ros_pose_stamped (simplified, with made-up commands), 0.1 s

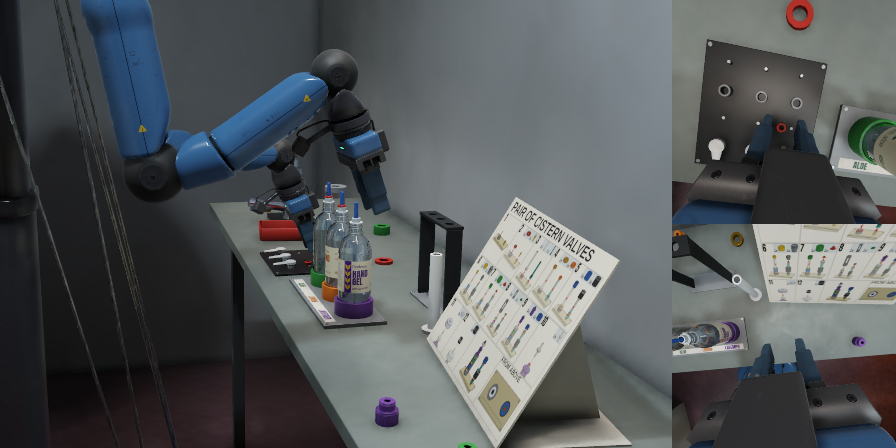R 485 -249 1091, 34 2 -94, 7 -100 0, 32. L 516 324 877, 35 0 -94, -1 -100 0, 33. Base. Camera 49 -1604 1383, 26 94 -23, 97 -26 2
right_pose: {position: {x: 0.4854, y: -0.2493, z: 1.0913}, orientation: {x: -0.985, y: -0.032, z: -0.170, w: 0.005}}
right_gripper: {position: 0.0323}
left_pose: {position: {x: 0.5161, y: 0.3236, z: 0.8770}, orientation: {x: -0.984, y: 0.003, z: -0.176, w: 0.001}}
left_gripper: {position: 0.0329}
base: {forward: 0.0000, left: 0.0000, turn_left: 0.000}

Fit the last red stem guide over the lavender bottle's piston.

right_pose: {position: {x: 0.4854, y: -0.2494, z: 1.0913}, orientation: {x: -0.985, y: -0.032, z: -0.170, w: 0.005}}
left_pose: {position: {x: 0.5161, y: 0.3234, z: 0.8772}, orientation: {x: -0.984, y: 0.003, z: -0.176, w: 0.001}}
base: {forward: -0.0001, left: 0.0000, turn_left: 0.000}
